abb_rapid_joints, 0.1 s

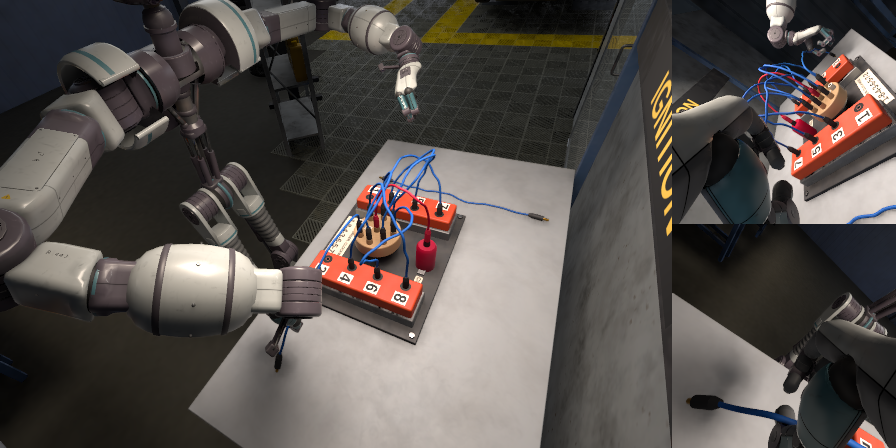R joints 101 57 -118 97 119 -88 -145, 507 -349 94, 1 15 -99, -100 10 0, 7, tips 24 39 134, 26 78 135, 9 54 93. L joints 33 84 -33 113 126 -41 -79, 567 367 242, 40 -20 -90, -19 94 -29, 6, tips 24 -39 133, 26 -77 135, 9 -54 93. Torso joints 562. Base. Camera 898 -598 807, -43 57 -70, 87 48 -14
T_ROB_R: MoveAbsJ [101.0,57.5,-118.2,97.1,119.1,-87.8,-145.5], vmax, fine, tool0;
T_ROB_R: g_MoveTo 6.8;
T_ROB_R: Set_thumb [24.2,38.7,133.6];
T_ROB_R: Set_index [26.2,77.9,135.5];
T_ROB_R: Set_middle [8.9,54.1,92.6];
T_ROB_L: MoveAbsJ [32.8,83.8,-33.0,112.6,125.8,-41.2,-79.5], vmax, fine, tool0;
T_ROB_L: g_MoveTo 6.3;
T_ROB_L: Set_thumb [24.1,-39.1,132.7];
T_ROB_L: Set_index [26.2,-77.4,135.3];
T_ROB_L: Set_middle [8.9,-54.2,92.5];
Set_torso [562.2];
Set_base [0.0,0.0,0.0];

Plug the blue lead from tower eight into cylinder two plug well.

T_ROB_R: MoveAbsJ [99.5,56.2,-118.9,94.3,116.9,-89.7,-154.5], vmax, fine, tool0;
T_ROB_R: Set_thumb [24.2,38.5,133.6];
T_ROB_R: Set_index [26.3,77.4,135.5];
T_ROB_R: Set_middle [8.9,54.3,92.2];
T_ROB_L: MoveAbsJ [32.7,83.6,-33.2,112.4,125.7,-41.3,-79.5], vmax, fine, tool0;
T_ROB_L: g_MoveTo 6.2;
T_ROB_L: Set_thumb [24.3,-39.2,132.7];
T_ROB_L: Set_index [26.2,-77.3,135.3];
T_ROB_L: Set_middle [8.9,-54.2,92.7];
Set_torso [563.5];
